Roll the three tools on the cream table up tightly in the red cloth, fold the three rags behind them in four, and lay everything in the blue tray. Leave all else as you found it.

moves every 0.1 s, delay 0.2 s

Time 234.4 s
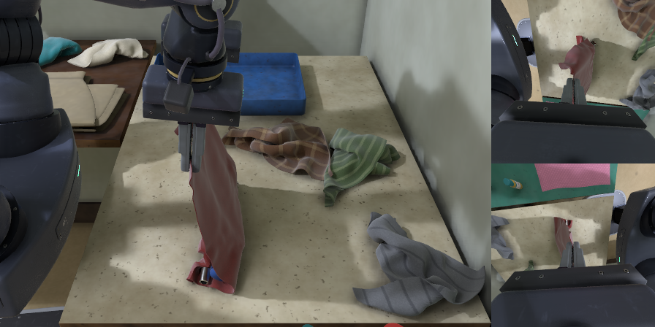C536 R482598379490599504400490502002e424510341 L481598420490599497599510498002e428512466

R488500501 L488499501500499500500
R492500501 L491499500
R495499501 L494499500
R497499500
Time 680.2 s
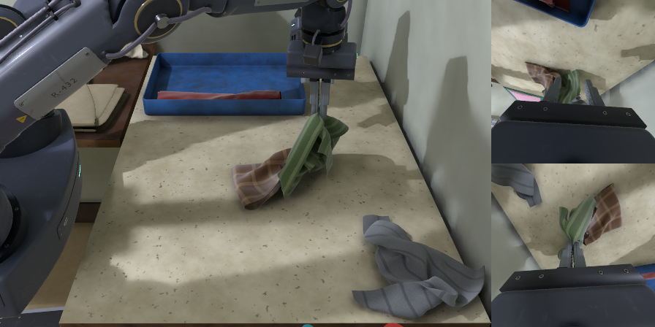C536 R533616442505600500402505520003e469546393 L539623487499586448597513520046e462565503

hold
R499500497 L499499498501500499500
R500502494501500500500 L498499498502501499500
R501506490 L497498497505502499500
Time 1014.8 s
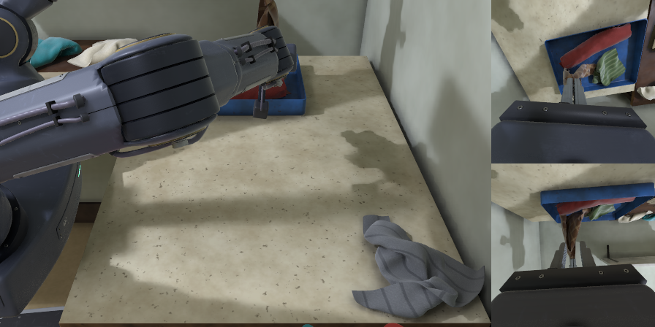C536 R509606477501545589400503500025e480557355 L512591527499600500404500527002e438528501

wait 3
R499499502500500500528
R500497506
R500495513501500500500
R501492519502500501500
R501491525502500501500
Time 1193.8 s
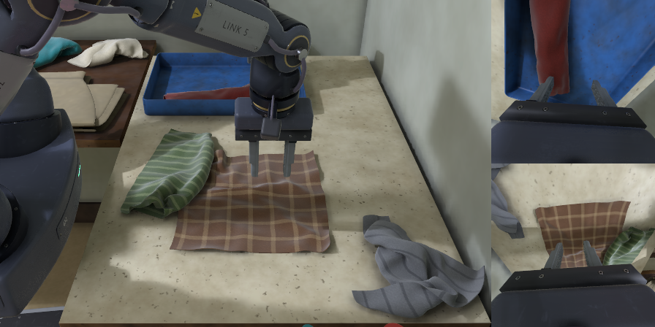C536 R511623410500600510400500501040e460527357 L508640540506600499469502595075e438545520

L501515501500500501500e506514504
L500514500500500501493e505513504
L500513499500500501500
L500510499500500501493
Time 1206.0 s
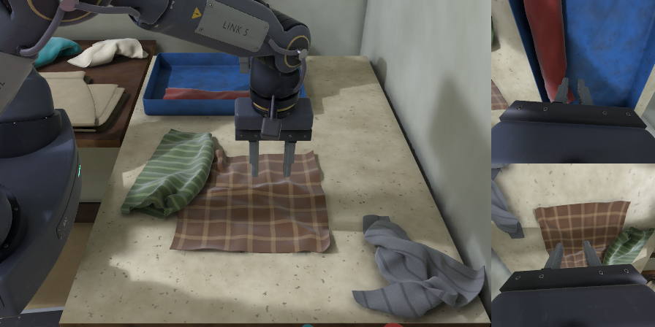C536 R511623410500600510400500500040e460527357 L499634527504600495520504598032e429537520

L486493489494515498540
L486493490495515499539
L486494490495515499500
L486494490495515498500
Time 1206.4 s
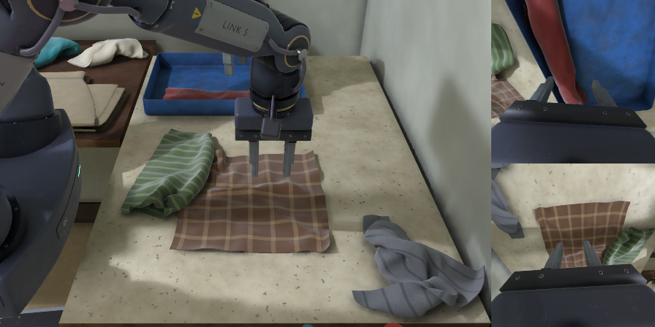C536 R511623410500600510400500501040e460527357 L494632523504599487540510591090e423535522

L486495490495515498500
L487498489495515497500
L488501487495515496500
L488503487494515495500
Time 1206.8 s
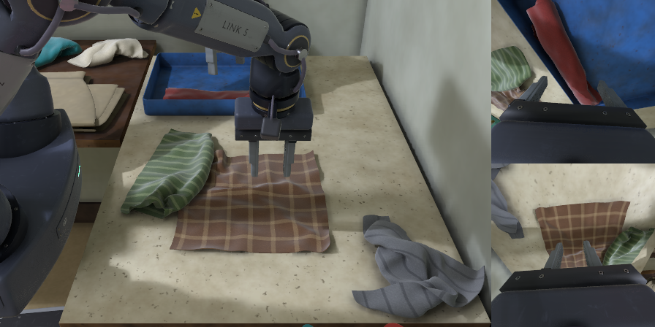C536 R511623410500600510400500501040e460527357 L489630519504598479559515579100e418534524

L489504487494515495500
L489504487495515495500
L489504487495514495500e491507509
L488505486494514495500
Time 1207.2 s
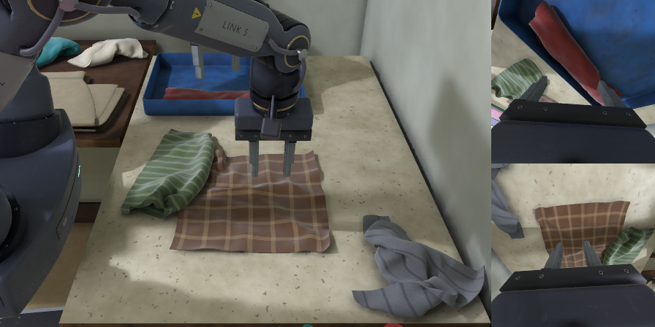C536 R511623410500600510400500500040e460527357 L484632514505595471576515563100e414535526

L488505487494514495500
L488505487494515494500
L488505487495515494500
L488505486495515495500
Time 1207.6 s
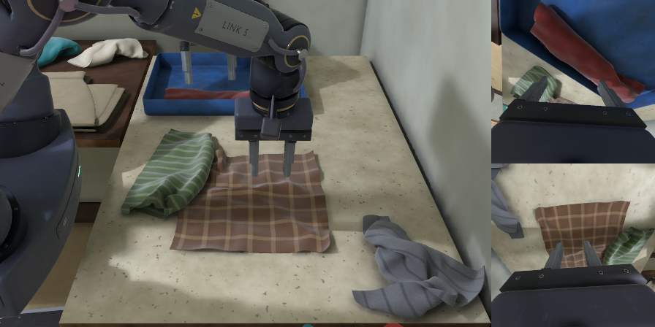C536 R511623410500600510400500501040e460527357 L480634509505592462588514545100e410538530

L489504486495515495500
L488504487494515495500
L488505487494514495500
L489504488495512495500
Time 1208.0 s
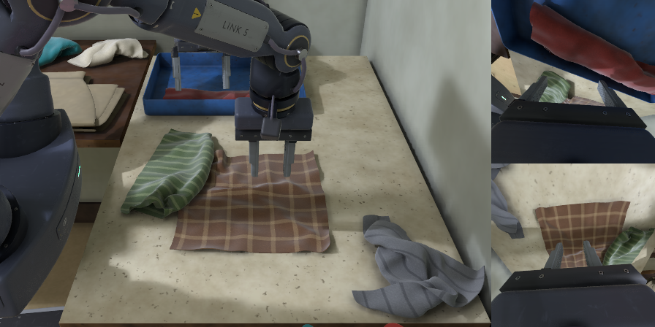C536 R511623410500600510400500501040e460527357 L475637504503589454597509524100e408541533

L490503490496511496500
L493502493497508497500
L495501495498505498500
hold
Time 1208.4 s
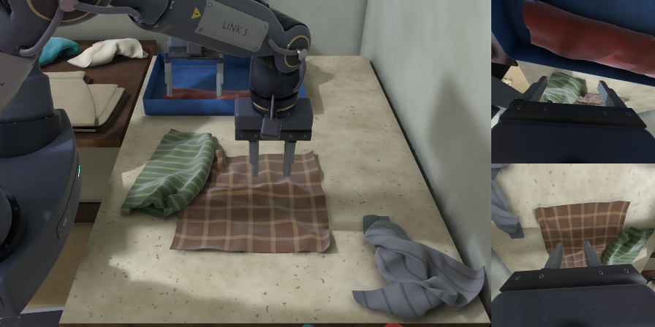C536 R511623410500600510400500501040e460527357 L472639500500586448600504508100e406545535

L499499498500501500500
hold
hold
L501498499502500500500
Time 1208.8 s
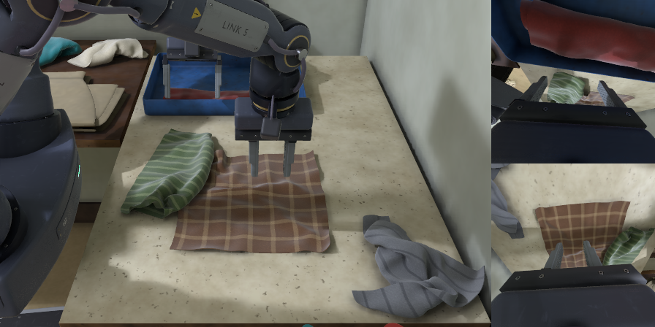C536 R511623410500600510400500501040e460527357 L471639499500585448600504505100e406545536

L503495500504500500500
L508491500508501499500
L512487501512502499500
L516484501515503499500
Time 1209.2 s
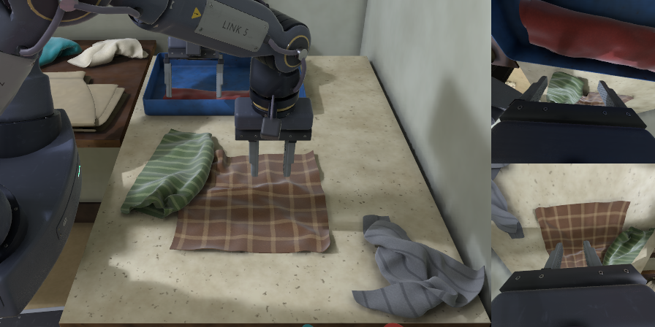C536 R511623410500600510400500501040e460527357 L473637499500588452600503505100e407543534

L518483501516502500500
L519481501517502499500
L519481502518502499500
L518481502516502499500
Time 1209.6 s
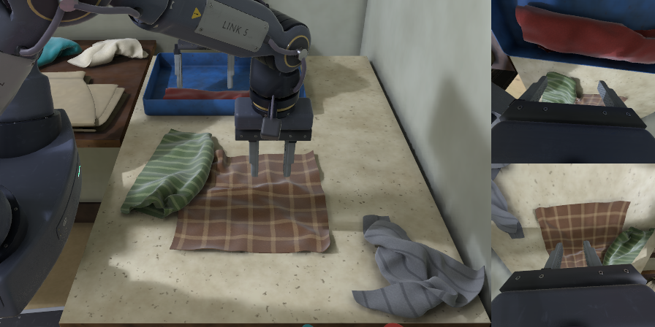C536 R511623410500600510400500501040e460527357 L480631500499596473600502502100e413535526

L515484501514502499500
L510488501510502499500
L506493500507501500500
L502496500
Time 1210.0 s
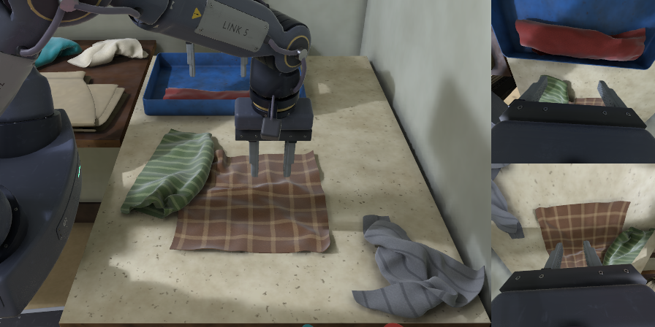C536 R511623410500600510400500500040e460527357 L487624501500600492600500500100e418530520

hold
L499499500
hold
L499500500500500500493
L497501502
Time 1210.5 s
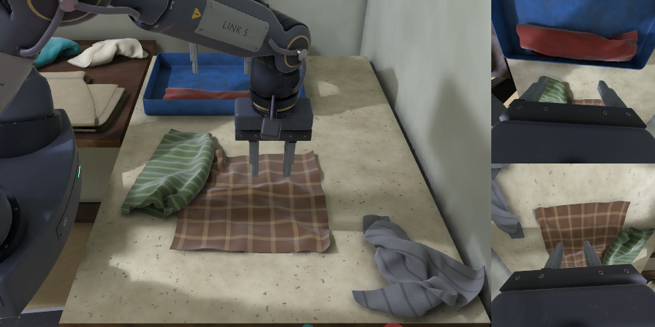C536 R511623410500600510400500501040e460527357 L488623501500600495600500500100e419530519

L495502507
L491504514501500500504
L487506520501500499504
L484508526502500499504
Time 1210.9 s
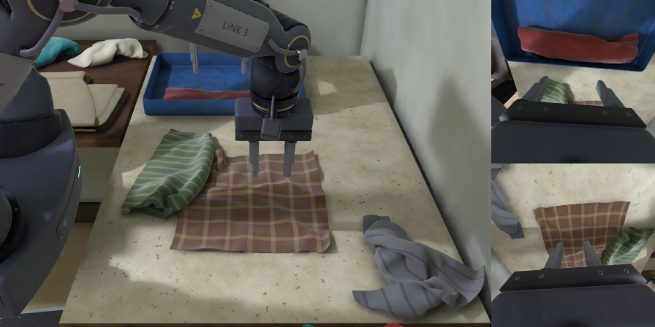C536 R511623410500600510400500501040e460527357 L486625504499600495600501500093e417530520

L483509529e487502508
L482510531502500500493
L481510532502500500500
L482511529502500500493
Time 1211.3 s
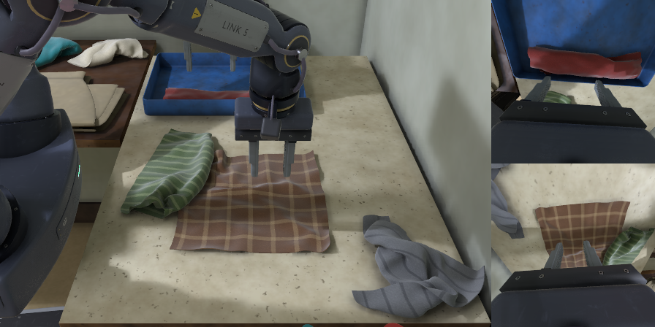C536 R511623410500600510400500501040e460527357 L479629516500600497600500499080e412530522

L484513526
L486517520501500500493
L488521515
L490523509501501500494
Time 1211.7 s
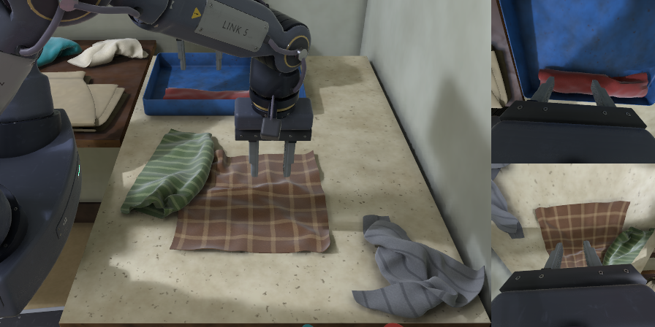C536 R511623410500600510400500501040e460527357 L473634527500600499600500499066e408531525

L492524506
L495522502
L497519501
L498516499
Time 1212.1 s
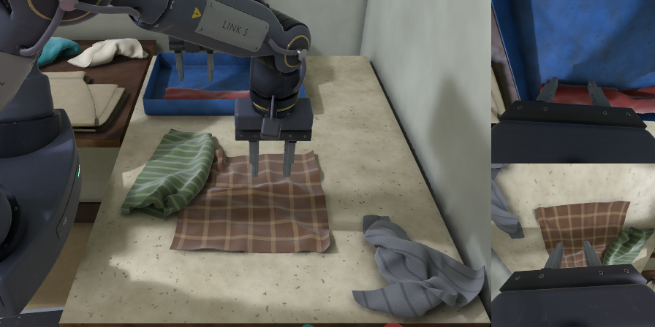C536 R511623410500600510400500501040e460527357 L470645530500600500600500499060e410535528

L499513498
L499509498
L499505499
hold
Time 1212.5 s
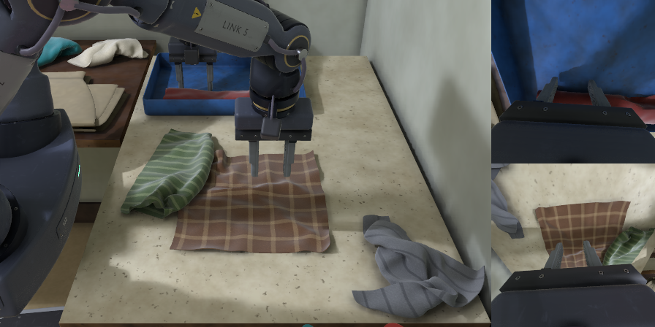C536 R511623410500600510400500501040e460527357 L470651530500600500600500499060e412538530

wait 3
L500499498
L500500497
L499500495
L499499494500499500500
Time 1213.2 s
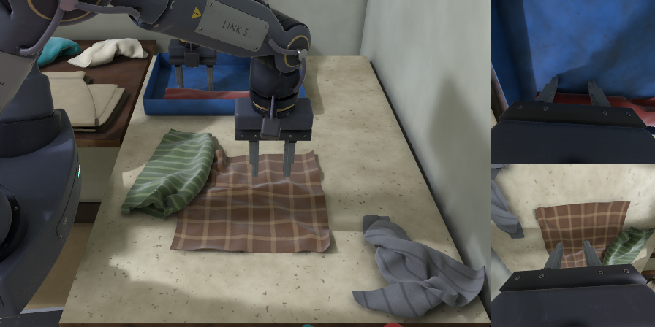C536 R511623410500600510400500501040e460527357 L470651530500600500600500499060e412539530

L499498493
L499498493
L499499493
L499499493
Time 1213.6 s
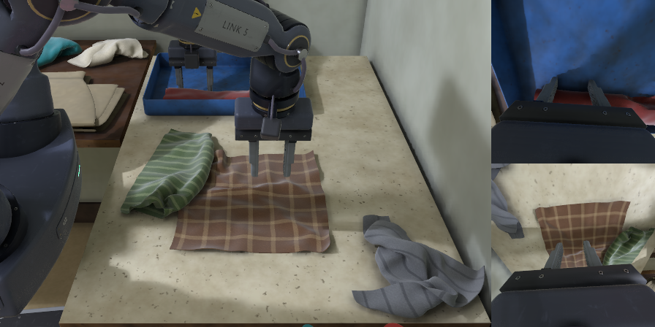C536 R511623410500600510400500501040e460527357 L470651527500600500600500500060e413538529

L499499493
L499499493e500502501
L500499494
L500499493
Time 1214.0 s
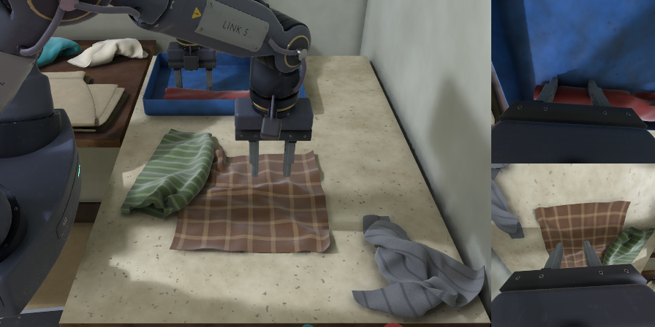C536 R511623410500600510400500501040e460527357 L470651525500600500600500500060e413538529

L499499493
L499499493
L499499493
hold
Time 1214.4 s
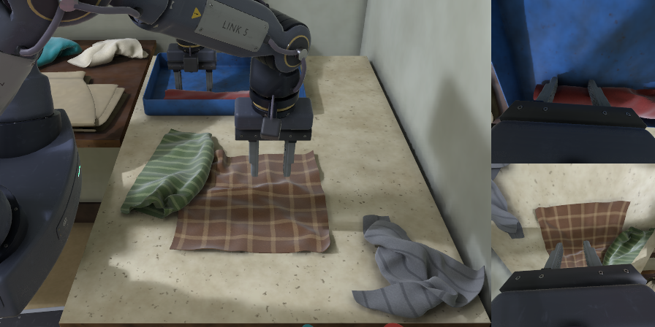C536 R511623410500600510400500501040e460527357 L470651523500600500600500500060e413537528

L499499496
hold
hold
L500499499
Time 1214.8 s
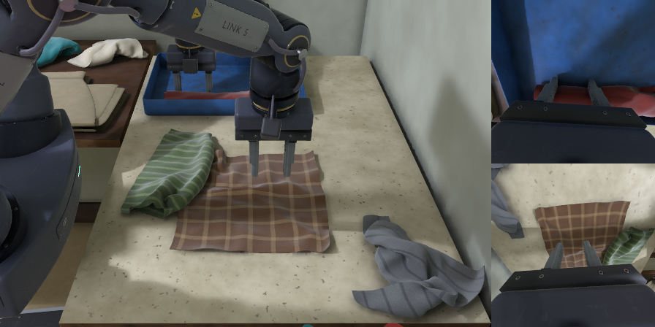C536 R511623410500600510400500500040e460527357 L469651521500600500600500500060e414537528

hold
hold
hold
hold
